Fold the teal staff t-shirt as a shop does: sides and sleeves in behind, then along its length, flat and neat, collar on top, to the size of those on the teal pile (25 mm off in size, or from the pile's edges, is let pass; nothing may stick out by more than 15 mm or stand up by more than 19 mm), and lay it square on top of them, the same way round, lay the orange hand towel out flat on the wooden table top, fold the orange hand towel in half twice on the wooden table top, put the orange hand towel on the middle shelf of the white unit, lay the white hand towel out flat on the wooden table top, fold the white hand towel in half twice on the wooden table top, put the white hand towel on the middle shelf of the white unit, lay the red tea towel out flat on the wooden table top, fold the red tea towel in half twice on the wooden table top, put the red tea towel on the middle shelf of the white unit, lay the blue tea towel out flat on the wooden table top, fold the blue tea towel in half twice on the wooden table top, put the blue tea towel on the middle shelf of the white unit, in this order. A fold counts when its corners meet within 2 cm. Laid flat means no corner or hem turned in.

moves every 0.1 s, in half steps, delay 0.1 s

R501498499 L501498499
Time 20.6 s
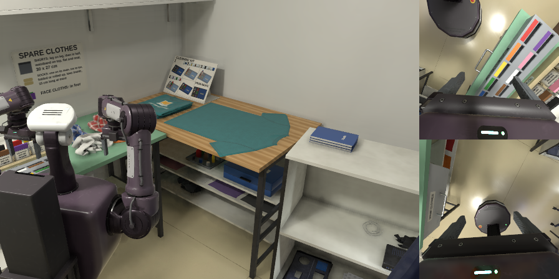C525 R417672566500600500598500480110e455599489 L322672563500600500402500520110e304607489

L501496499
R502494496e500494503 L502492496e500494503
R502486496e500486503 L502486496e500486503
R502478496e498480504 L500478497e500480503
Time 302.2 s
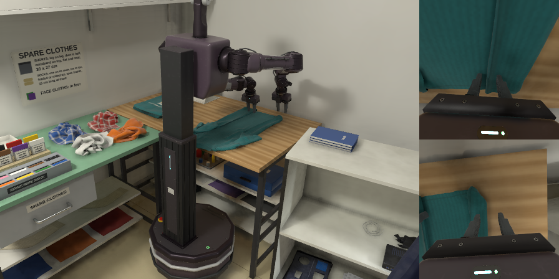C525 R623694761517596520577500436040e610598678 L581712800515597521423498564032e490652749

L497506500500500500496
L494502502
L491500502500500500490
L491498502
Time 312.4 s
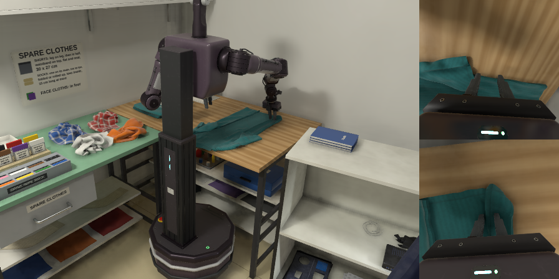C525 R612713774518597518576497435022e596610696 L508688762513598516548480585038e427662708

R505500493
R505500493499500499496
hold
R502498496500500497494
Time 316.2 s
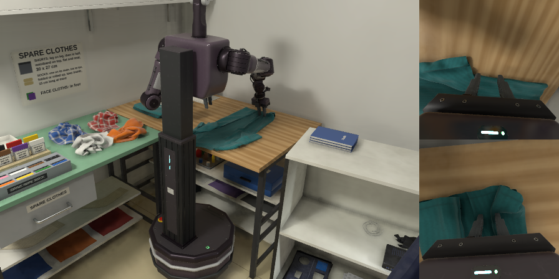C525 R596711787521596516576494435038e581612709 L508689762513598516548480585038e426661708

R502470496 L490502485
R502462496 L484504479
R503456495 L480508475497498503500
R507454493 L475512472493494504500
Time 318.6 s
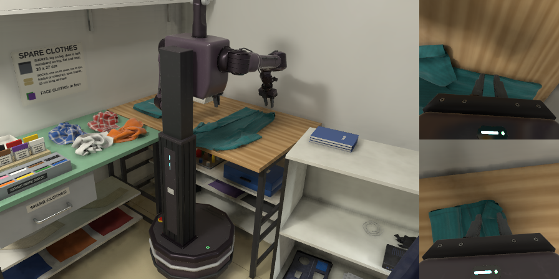C525 R607695786522594525577500436034e595602699 L525691776512598515545481587017e447667720

R504504504 L566500554506502495497
R504504504 L572502557506502495500
R503506503 L579506561504500496497
R503506503 L581510562506500498500
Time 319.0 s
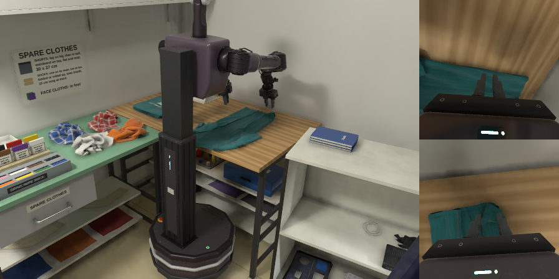C525 R608697788522594526577500436034e594603700 L544692791515597518546477586011e461666731

R505506503 L584510562506502495500
R504504504 L583512560506502495500
R504504504 L580516557506502495496
R504506504 L573518553
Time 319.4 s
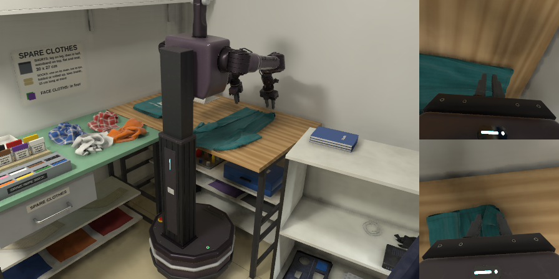C525 R610698789522594526577500436034e592605702 L560695802518596521546473584005e476661742

R503508503501500499497 L567518548504500496500
R501508501500500500497 L557518540506502495500
R501508501500500500497 L543520531506502495495
R501508501 L530518519506500495500
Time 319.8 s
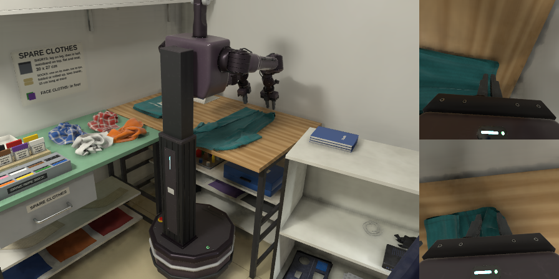C525 R611701791522594526577500436031e590606703 L574701813521595525546468583000e486654749

R500510500500500500497 L518518511504500496500
R500510497 L507520505
R499512499 L503522500
R501516499 L501524499
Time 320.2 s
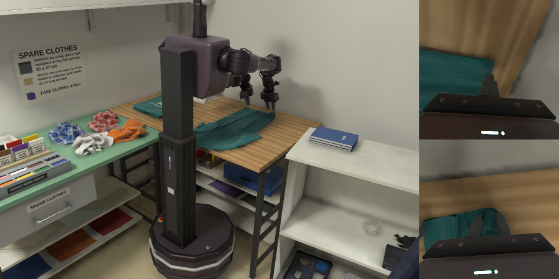C525 R611704791522594526577500436031e588608704 L576705814522594526546467582000e487653750

R499518499 L501524499
R499518499 L500526500
R497520497 L499526499
R499516496 L499520499
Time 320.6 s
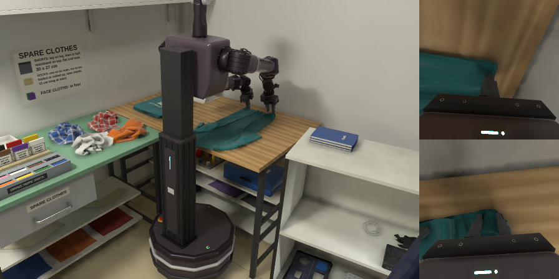C525 R611709791522594526577500436031e585611706 L577711814522594526546467582000e488652750

R499510496 L499514499
hold
R496500496
hold
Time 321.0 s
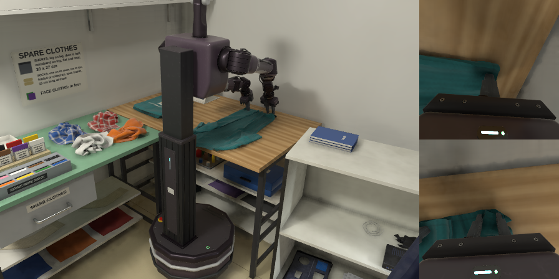C525 R611710791522594526577500436031e584613706 L577713814522594526546467582000e488652751

R497498497500500500490
R499498496500500500490
R499498496500500500490
hold
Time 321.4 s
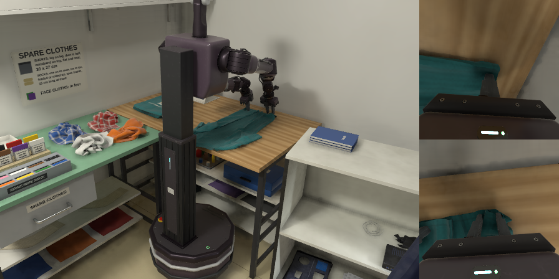C525 R612710792522594526577500436021e584613706 L577713814522594526546467582000e488652751

R499498496501500499503
hold
R499496496500500500490 L499500499
R495496497500500500490
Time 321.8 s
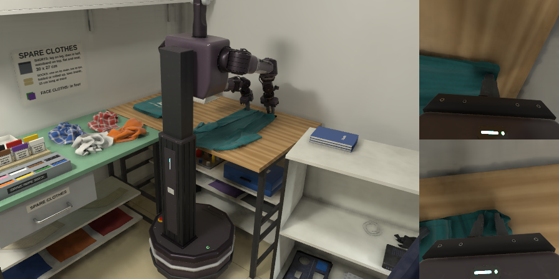C525 R612710791522594526577500436024e584613706 L577713814522594526546467582000e488652751

R496498496500500500490
R499498496
hold
hold
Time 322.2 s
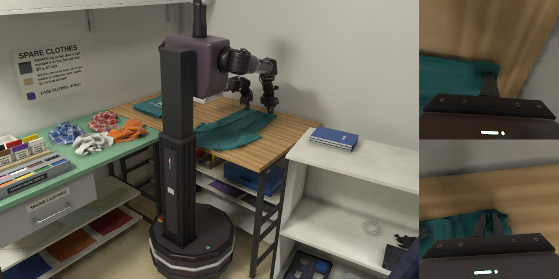C525 R612710791522594526577500436014e584613706 L577713814522594526546467582000e488652751

R497498497500500500503
hold
R499498496500500500494
hold
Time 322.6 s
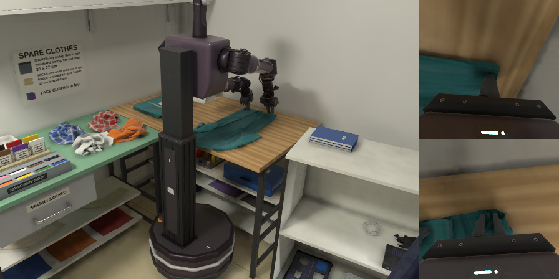C525 R612710792522594526577500436017e584613706 L577713814522594526546467582000e488652751

R499498496500500500494
hold
hold
hold
R498496494500500500494
